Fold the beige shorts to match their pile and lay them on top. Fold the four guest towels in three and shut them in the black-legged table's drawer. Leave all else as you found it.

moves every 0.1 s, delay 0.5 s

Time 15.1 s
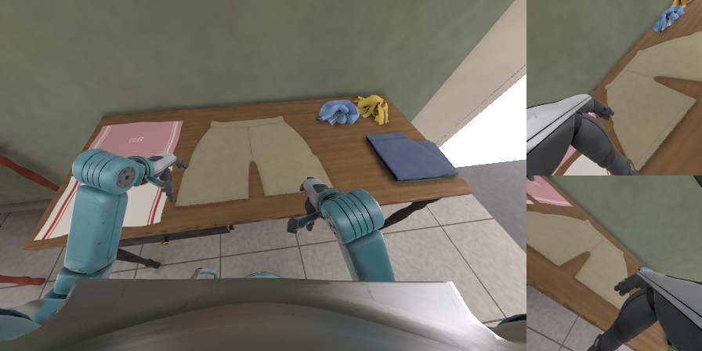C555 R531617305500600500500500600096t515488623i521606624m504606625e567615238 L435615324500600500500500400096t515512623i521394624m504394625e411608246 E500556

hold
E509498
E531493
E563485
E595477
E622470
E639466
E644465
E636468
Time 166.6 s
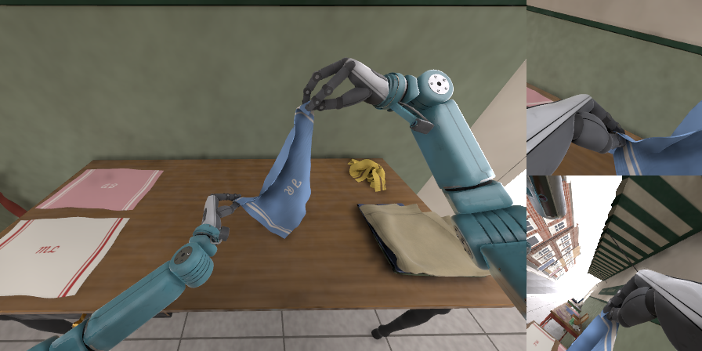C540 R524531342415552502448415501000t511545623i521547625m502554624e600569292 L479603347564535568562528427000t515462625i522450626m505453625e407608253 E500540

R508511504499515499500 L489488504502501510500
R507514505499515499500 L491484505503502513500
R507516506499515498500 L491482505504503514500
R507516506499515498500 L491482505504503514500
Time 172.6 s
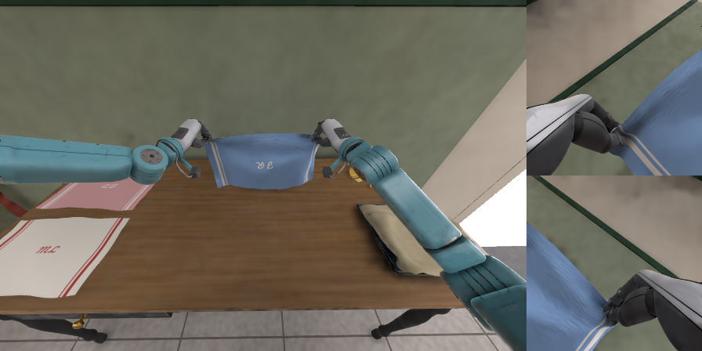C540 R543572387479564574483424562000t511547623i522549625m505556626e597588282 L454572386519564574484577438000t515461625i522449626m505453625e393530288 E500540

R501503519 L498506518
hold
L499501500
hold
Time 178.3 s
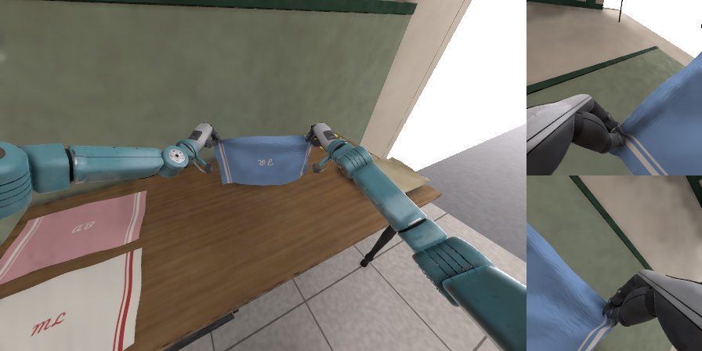C540 R543583400479564574483423562000t512547623i522549625m505556626e589588287 L455583399519564574484577438000t515461625i522449626m505453625e402541296 E500540

R500512482 L500512482
R500512483 L499512482e494502496
R501513483 L500513482e493503495
R500514482499500500500 L500513482e492509494
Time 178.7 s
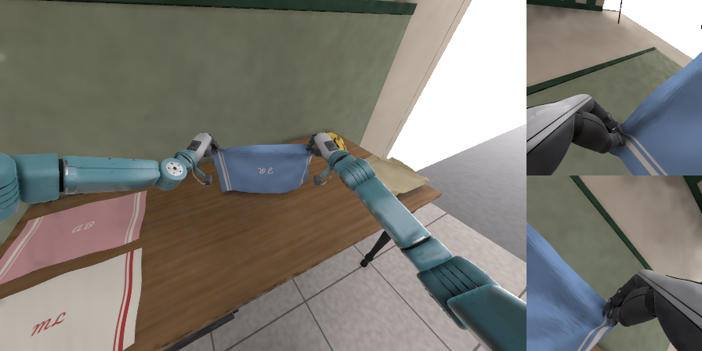C540 R543588393480564574483423562000t512547623i522549625m505556626e590595280 L455588392519564574484577438000t515461625i522449626m505453625e399543294 E500540

R500516481 L500516481e491515492
R500517481499500499500 L500516481499501500500e491512492
R500517481 L500517481
R500517481499500500500 L500517481499500501500
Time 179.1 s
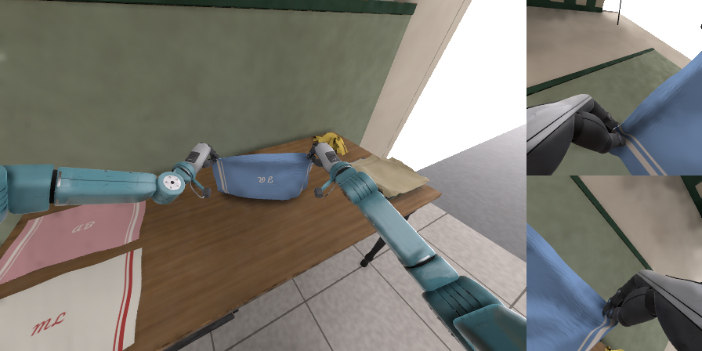C540 R543593385479564574483423562000t512547623i522549625m505556626e592600273 L455593384519564574484577438000t515461625i522449626m505453625e396544292 E500540

R500517481498500500500 L500517481499500501500
R500516481 L500517481
R500516481 L500517481498500500500
R500517481499501500500 L500517481
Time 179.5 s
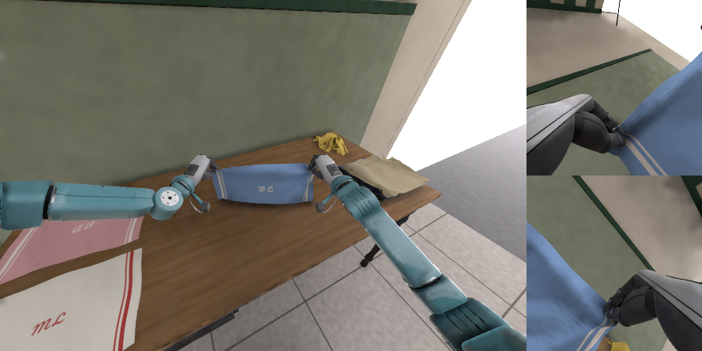C540 R543600377480565573482424562000t512547623i522549625m505556626e592604265 L456600376519565574484576437000t515461625i522449626m505453625e392550289 E500540

R500517481 L500516481e494515491
R500517481499500499500 L499517481499500501500e494516490
R500517481499500499500 L499517481e495512492
R500517481 L500516481499500500500e497509495
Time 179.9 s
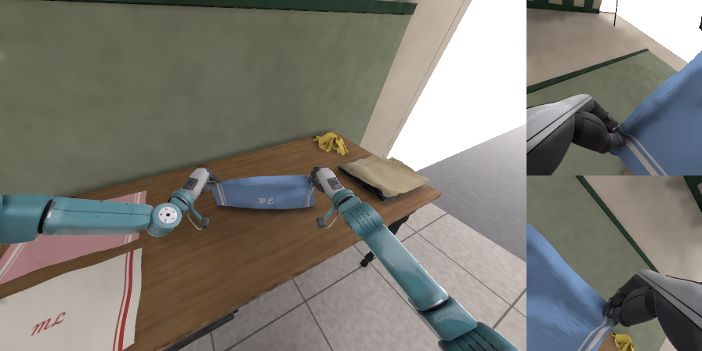C540 R543607369480566572482425564000t512547623i522549625m505556626e593608257 L456607368519566572483575436000t515461625i522449626m505453625e391553287 E500540

R500517481498500500500 L500517481
R500517481 L500517481499500500500
R501517481 L500517481
R500517480499500499500 L500517480498501501500
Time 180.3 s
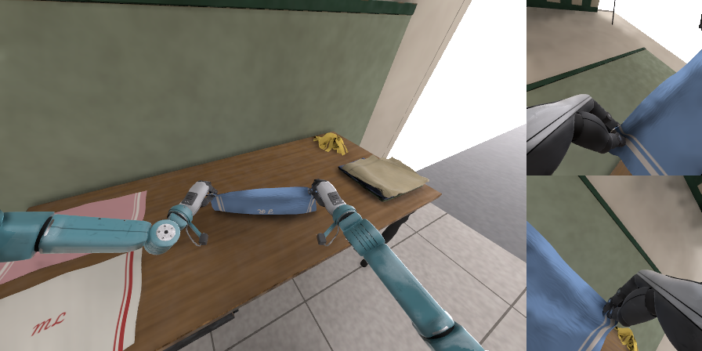C540 R543614361481567571482426565000t512547623i522549625m505556626e591611248 L456615360518568572483574435000t515461625i522449626m505453625e389559284 E500540

R500516480 L500517480
R500517481499500500500 L500516481499500500500e497515490
R500517481499500500500 L500517481499500500500
R500517481498500500500 L500517481
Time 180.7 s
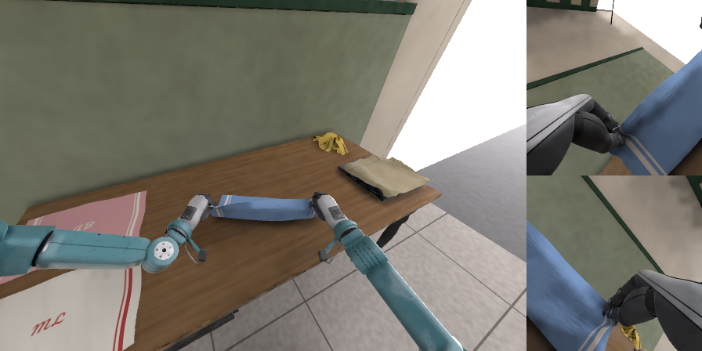C540 R543621353480568570482427566000t512547623i522549625m505556626e590613239 L456621352518568571483573434000t515461625i522449626m505453625e388563282 E500540

R500516482 L500516482499500500500
R500514486 L500514486
R500512490 L500512490t505460478
R500510492 L500510492
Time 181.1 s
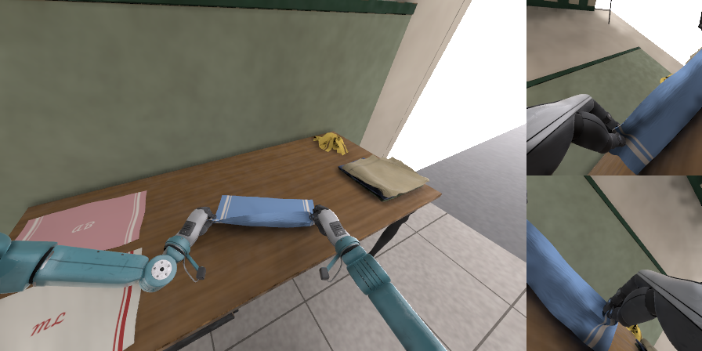C540 R543629344481570569481428567000t512547623i522549625m505556626e588614229 L456628343518570569483572432000t515461625i522449626m505453625e387569278 E500540

R501510493 L500510492
R501510493 L500510492
R500511493 L500510493
R500510492 L500510493
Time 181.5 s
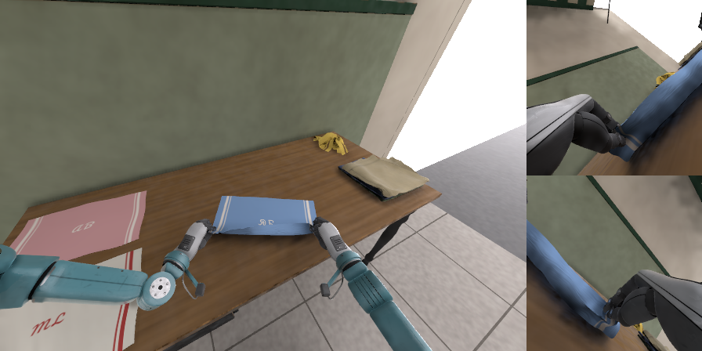C540 R543634338480570568481429568000t512547623i522549625m505556626e586615223 L456634337518570569483571432000t515461625i522449626m505453625e388573276 E500540

R500509493 L500510493
R500506495 L499506495
hold
L500500500
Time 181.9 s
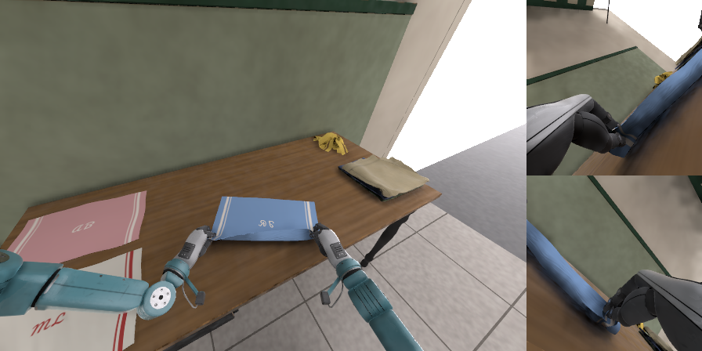C540 R544639335481570568481429568000t512547623i522549625m505556626e584615219 L456639334518570569483571432000t515461625i522449626m505453625e388575275 E500540

hold
hold
hold
hold
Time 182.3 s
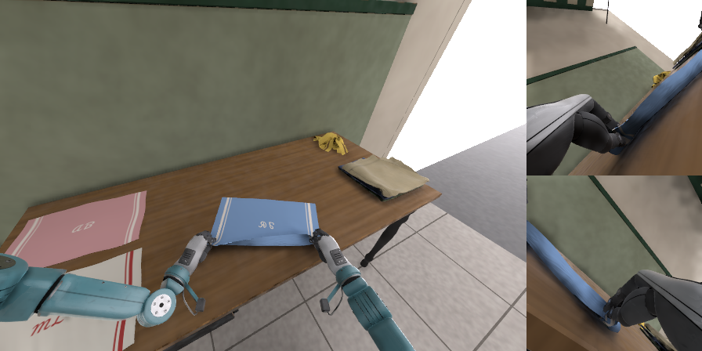C540 R543641333481570568481429568000t512547623i522549625m505556626e582615217 L456641332518570569483571432000t515461625i522449626m505453625e389577275 E500540

R501500501
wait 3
E500508
E500529
E500552
E500561
E500547
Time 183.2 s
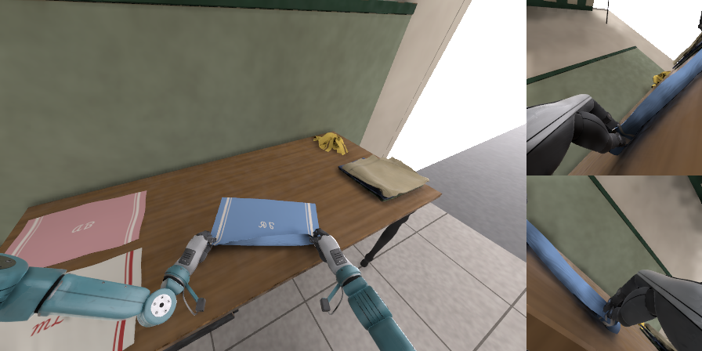C540 R544641333481570568481429568000t512547623i522549625m505556626e582615217 L456641332518570569483571432000t515461625i522449626m505453625e389577275 E500540

hold
hold
hold
hold
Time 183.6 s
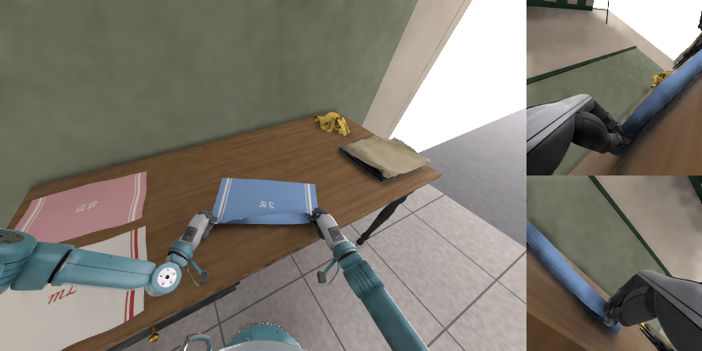C550 R544638335481570568481429568000t512547623i522549625m505556626e582612219 L456638334518570569483571432000t515461625i522449626m505453625e389574276 E500550

hold
hold
hold
Rt507524487i497481490m500490495 Lt504468484i497521490m500507495
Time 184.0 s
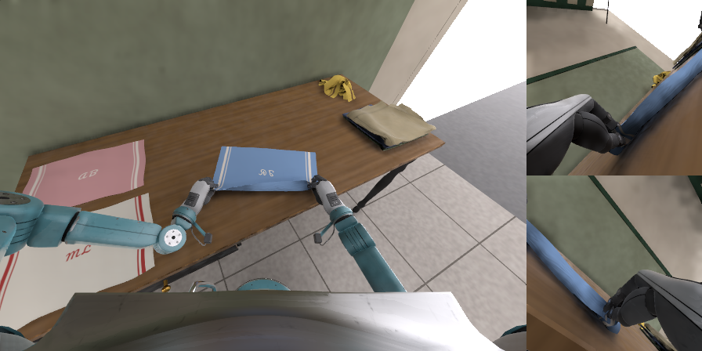C555 R544637336481570568481429568000t512547623i522549625m505556626e582610220 L456637335518570569483571432000t515461625i522449626m505453625e389573278 E500555

Rt505503497i499499498m499500498 Lt501489494i499503497m499493499
Rt504483501i499515501m499509499 Lt500509499i499488500m500488499
Rt504479502i499519501m500511500 Lt500513500i499483500m501482501
Rt504478502i499519500m500511501 Lt500516500i500483499m501483501
Rt501489501i500509499m500504500 Lt500509500i500491499m500491501
Rt500497500i500502499 Lt500502500i500498500
Rt500502500i500498500m500499500
hold
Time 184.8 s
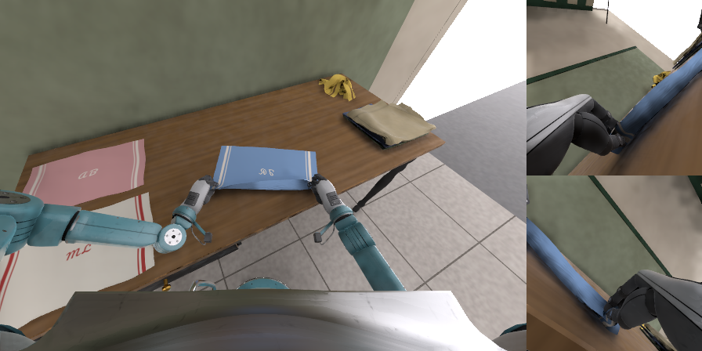C555 R544637336481570568481429568004t514540623i521556625m504561624e582610220 L456637335518570569483571432004t515463623i521444625m504444624e389573278 E500555

Li500501500
hold
hold
hold
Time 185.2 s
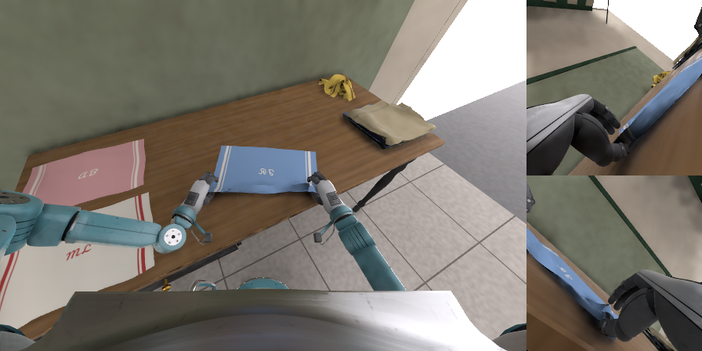C555 R544637336481570568481429568029t515525624i521569625m504568625e582610220 L456637335518570569483571432028t515475624i521431625m504432625e389573278 E500555

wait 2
R503498495 L497499494
R506497489 L493497489
R508496485 L491496486500500501500e489499486
R507496485 L492496486e489499485
R508497486 L492496486
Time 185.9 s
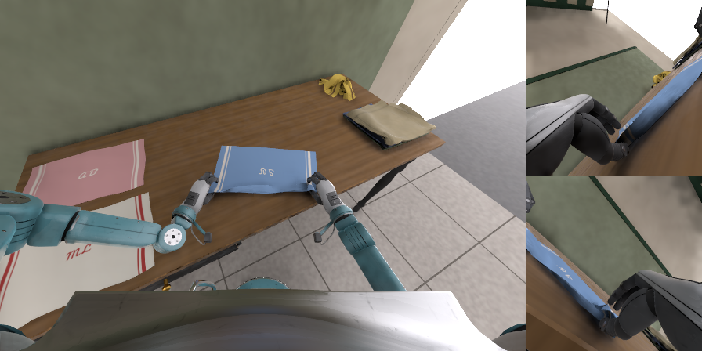C555 R544637336481570568481429568026t516526624i521567625m504567625e582610220 L456637335518570569483571432026t515474624i521432625m504432625e389573278 E500555

R509495489500501499500 L492494488
R511484497500502499500 L489485497500499500500
R514473506500503500500 L486474507500498500500
R516467511500503500500 L484467512500497500500
